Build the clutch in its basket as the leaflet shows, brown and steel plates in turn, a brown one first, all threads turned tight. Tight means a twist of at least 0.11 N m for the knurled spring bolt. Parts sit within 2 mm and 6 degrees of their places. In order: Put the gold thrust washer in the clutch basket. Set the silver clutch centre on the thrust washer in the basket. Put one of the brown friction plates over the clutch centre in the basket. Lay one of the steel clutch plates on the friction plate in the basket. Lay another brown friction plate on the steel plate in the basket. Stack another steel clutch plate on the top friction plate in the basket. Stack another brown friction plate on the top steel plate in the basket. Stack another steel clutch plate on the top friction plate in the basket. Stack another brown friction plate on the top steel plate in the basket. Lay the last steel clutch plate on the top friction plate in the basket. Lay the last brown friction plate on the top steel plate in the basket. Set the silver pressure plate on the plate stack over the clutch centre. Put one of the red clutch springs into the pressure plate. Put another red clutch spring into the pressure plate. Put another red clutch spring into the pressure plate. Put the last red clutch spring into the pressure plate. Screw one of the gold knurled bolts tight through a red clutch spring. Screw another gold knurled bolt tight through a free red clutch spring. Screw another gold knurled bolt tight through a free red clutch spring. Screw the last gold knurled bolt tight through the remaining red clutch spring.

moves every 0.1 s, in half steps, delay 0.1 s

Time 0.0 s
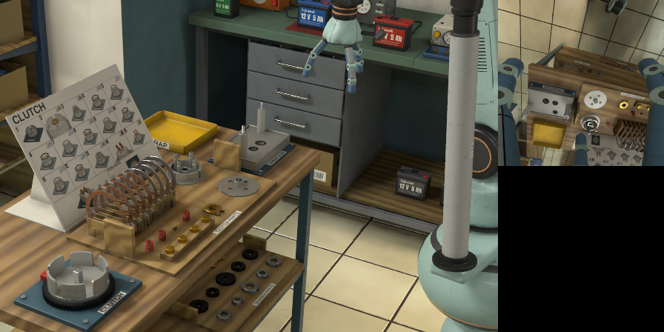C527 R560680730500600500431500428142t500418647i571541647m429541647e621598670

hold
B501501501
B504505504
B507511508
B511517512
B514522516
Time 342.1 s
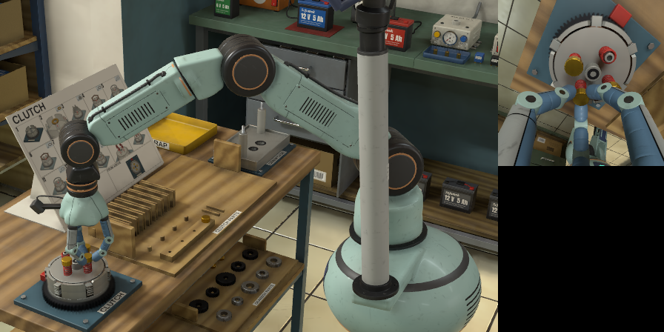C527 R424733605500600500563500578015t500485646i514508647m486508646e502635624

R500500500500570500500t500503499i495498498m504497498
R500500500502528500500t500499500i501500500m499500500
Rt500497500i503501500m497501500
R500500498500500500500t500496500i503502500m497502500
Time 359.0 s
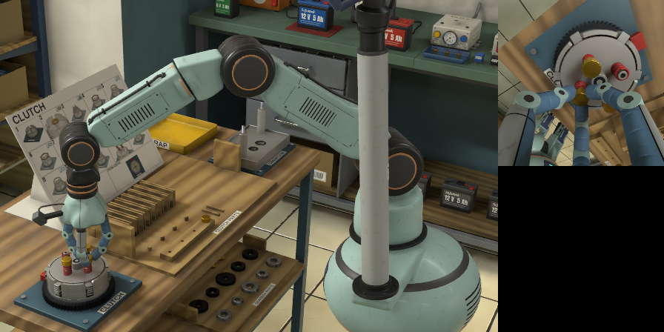C527 R424734605500600500519500598014t500484645i514505646m488509645e501635624

R500500500500606502500t500522487i468490479m523479480
R500500500500568500500t500519489i470494482m519478483
R500498500500526500500t500521488i468495481m518474482
Rt500522487i468497480m518472480
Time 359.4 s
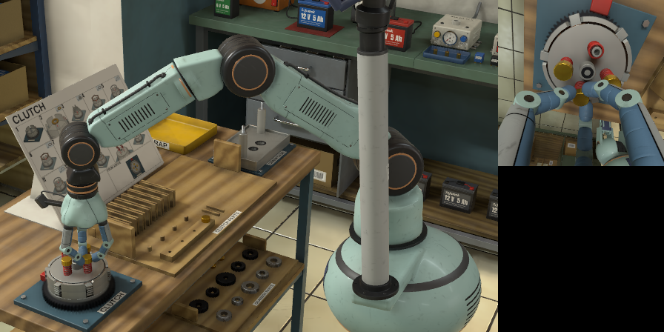C527 R424734605500600500572500570014t500485645i514501645m491513645e501635624

Ri468498481m518471479
R500498498500504500500m518470479
R500498498500522500500
R502498498500538500500t501522487i468500481m517469479
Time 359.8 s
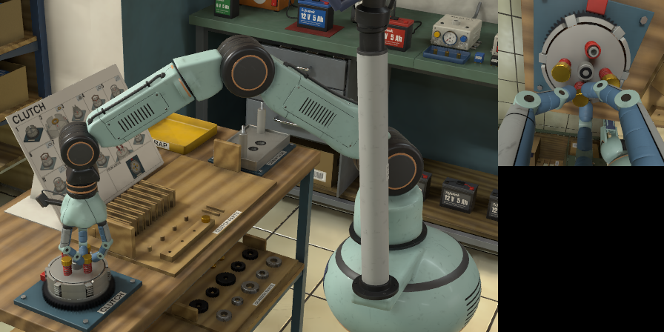C527 R424734605500600500574500567013t500485645i514501645m491513645e501635624

R502498498500530500500
Rt501522487i468503482m516466478
Rt501522487i468505483m515465478
hold
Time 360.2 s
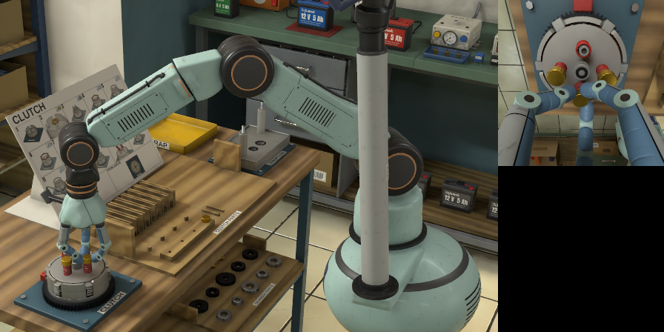C527 R424734605500600501584500554013t500485645i513500645m492514645e501635624

R502498498500494500500t501522486i468507483
R502498498500454500500t501522487i468508483
R502498496500418500500t501517491i474504488m513472484
R502498496500436500500t500506497i492499497m507492496
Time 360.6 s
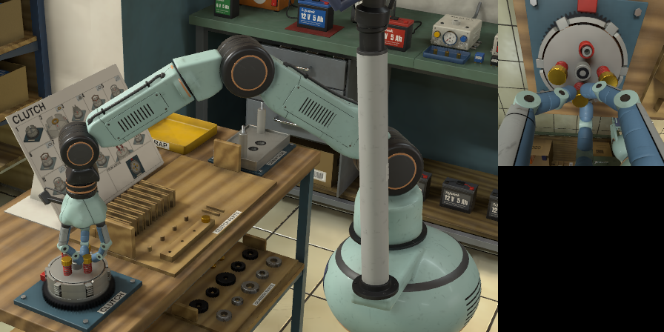C527 R424734605500600501569500572013t500485645i512502645m489512646e501635624

R504494496t500499500i502498500m503502499
R504482496500494500500t500497500i504499499m502503499
R504472498500496500500t500496500i504499499m501503499
R511472511498484500500
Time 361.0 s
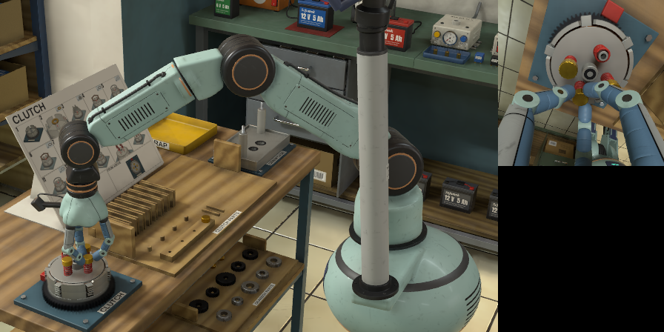C527 R424732605500600501553500585018t500482645i516503646m488514645e502634624

R520482523500466498500t500499500i503503500m497500500
R533488544500446498500t500499501i503506501m495498501
R548490561500432500500t500499501i502506501m495497501
R561494574500434500500i501505501m496497501
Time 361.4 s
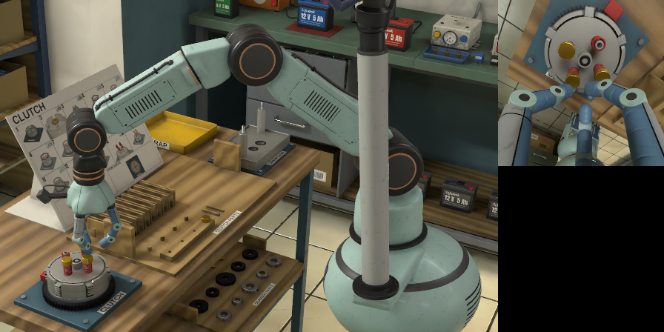C527 R430728612500600500525500597024t500480646i518506645m485514646e508626629

R565500581500442498500
R567504583500446498500t500499500
R567506581500446500500m499499500
R567508581502448500500i500501500
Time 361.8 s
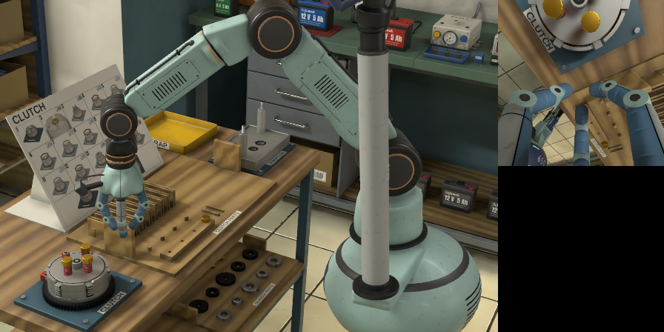C527 R444728629500600500482500598026t500479646i518510646m482511646e518616638

R567510583502450498500
R565510583502450498500
R565512581500448498500
R565514579500446498500
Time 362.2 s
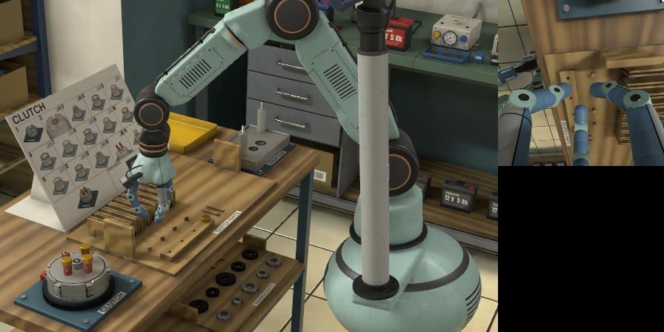C527 R458730647499600500446500584026t500478646i518510646m482511646e527611645

R565518581502442498500
R567522581502432498500
R563524576502424498500
R554530568502414498500
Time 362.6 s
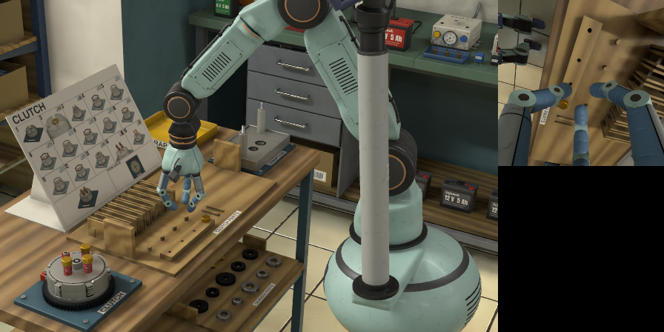C527 R473734664500600500414500550026t500478646i518511646m482510646e532608651

R546534557502406498500
R531536538500406498500
R517532521500412500500
R507526511502432500500
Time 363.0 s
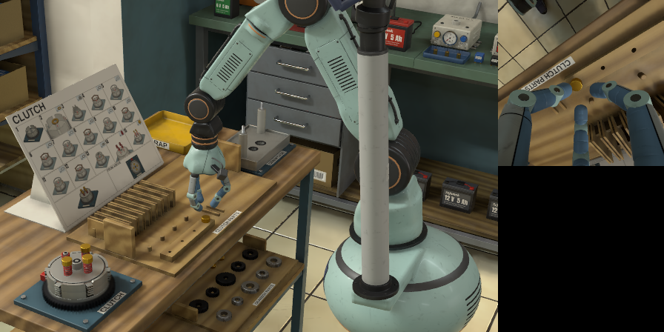C527 R482742675500600500401500485026t500478646i518511646m482510646e531610656

R504516506502458500500
R502508502500480500500
R500502500500492500500
hold
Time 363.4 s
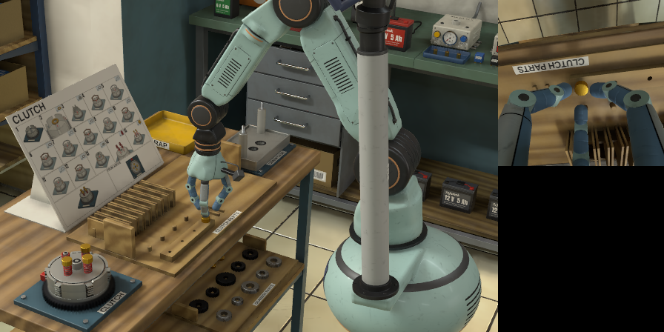C527 R482745676500600500409500458026t500478646i518511646m482510646e530611657

hold
R498512502
R496524504
R496530502
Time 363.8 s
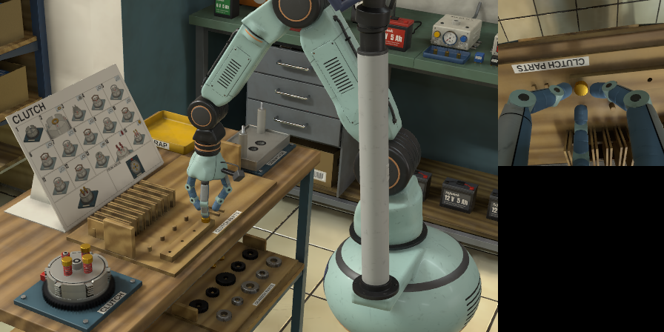C527 R482746676500600500410500457026t500478646i518511646m482510646e528612658

R498528500
R498516500
hold
Ri500501501
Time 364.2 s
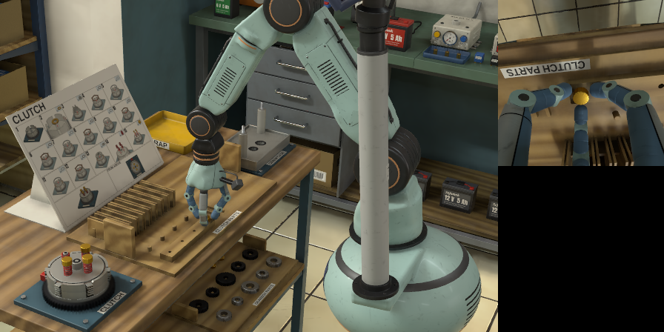C527 R482751677500600500410500457026t500478646i518510646m482510646e525614659

Rt500504500i497499501m504498500
hold
Rt500499500i496498500m504498500
Ri495497500m504498500
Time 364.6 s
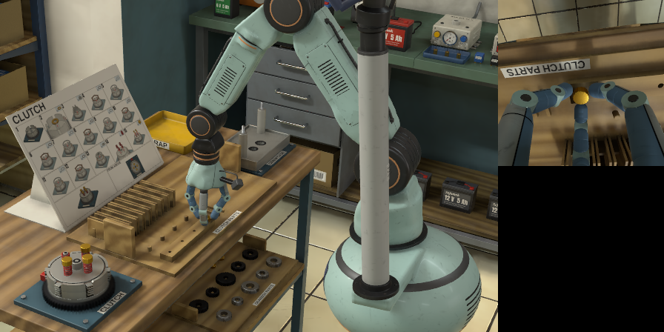C527 R482751677500600500410500457022t500479647i516509647m485509647e526614659

Rt500499500i495497500m504498500
Ri498499500m501500500
Rt500505498i494497497m506497497
Rt500510496i488494493m512493493
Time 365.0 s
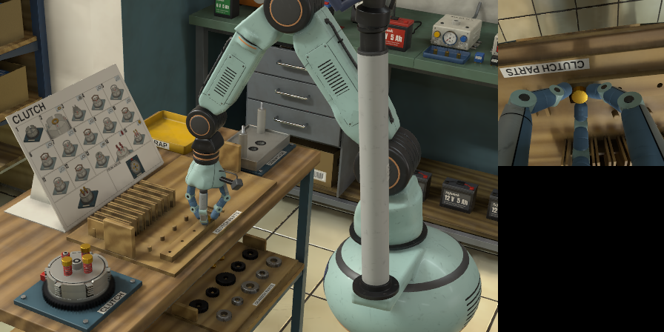C527 R481751676500600500410500457019t500479646i514507647m486508647e526614659

Rt500513494i484491490m516491490
Rt500511495
Ri485492491
hold
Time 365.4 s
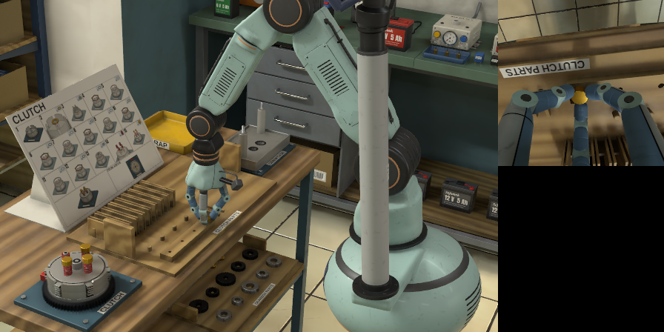C527 R481751677500600500409500457015t500482645i513507646m488507646e525614659

hold
R500488500
R498474498500496498500
R489466489500480498500
R476462476500464500500
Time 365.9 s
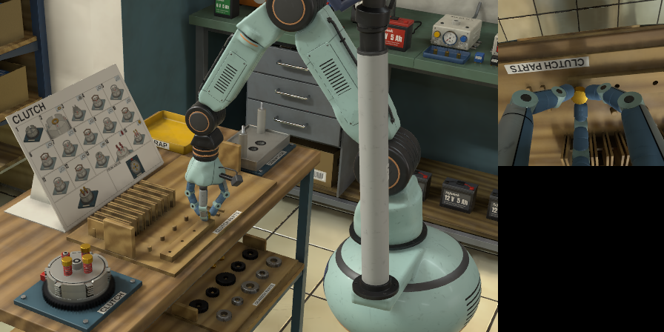C527 R480746676500600500413500452015t500482645i513507646m488507646e528612657

R461456461500448500500
R445452448500438500500
R434456439500438500500
R430464435500446500500
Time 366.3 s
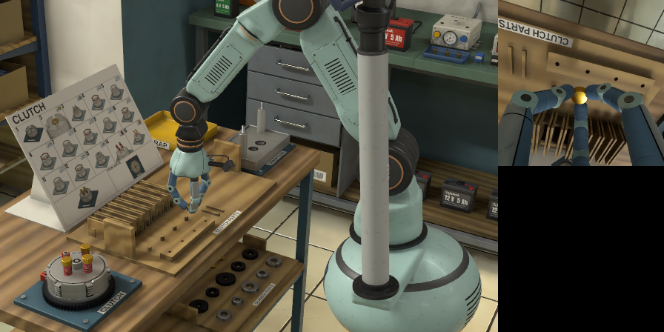C527 R469736665500600501440501420015t500482645i513507646m488507646e528611651

R427470431498450500500
R425472429498450500500m514493492
R427474431500454500500i487489492m512494494
R427476431500454500500i489488492m510494495
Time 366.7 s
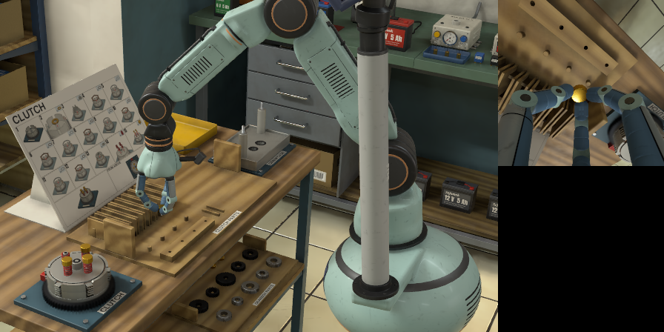C527 R453730650501600501474501404013t500481646i510510645m492506644e522614645

R425478431498452500500t500512494i490486492m507495496
R425480431498452502500
R425482431500450502500i490485492
R425484429500446500500t500511495i493486494m503497498
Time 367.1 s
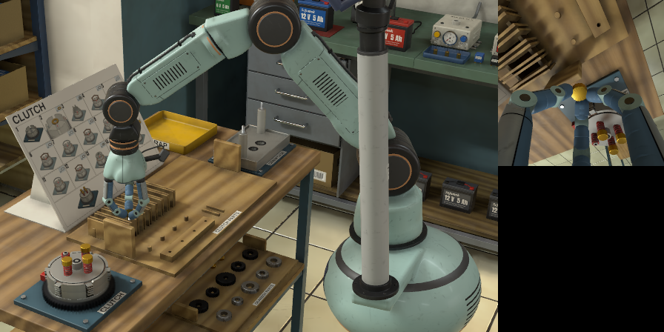C527 R437726635501600501511501401013t500480646i511509645m493505644e513621638

R425486429498440500500t500512495i492485493m505496497
R427488431498434502500t500513494i491484492
R428490433500422502500i490484491
R434494439500414500500m504496497
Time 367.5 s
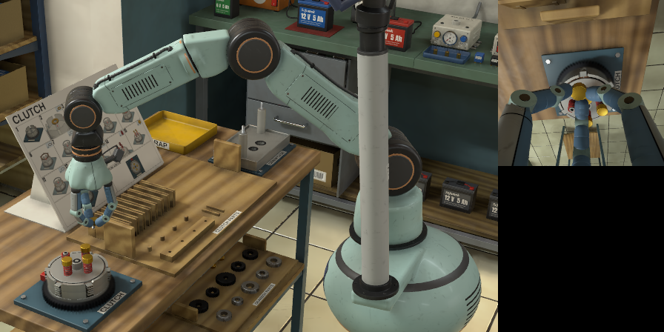C527 R420723620501600501558500419013t500479646i512508646m493505644e502633631

R449500452500408500500
R466504468498406502500i490484491m502496498
R481508483498416502500
R490512493500436500500
